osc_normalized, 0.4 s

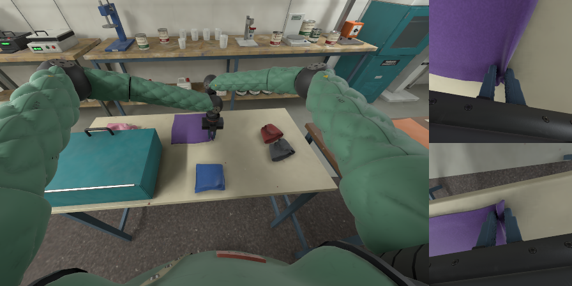R 941 -43 14, 0 7 -100, 1 -100 -7, 15. L 729 -41 15, 0 6 -100, 0 -100 -6, 16. Base. Head -5 48. Camera 137 -7 624, 66 -6 -75, -9 -100 0

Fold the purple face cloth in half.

[0.004, 0.022, 0.002, 0.000, 0.001, 0.000, 0.91, 0.004, 0.024, 0.000, 0.004, -0.011, 0.000, 0.91, 0.000, 0.000, 0.000, 0.000, 0.000]
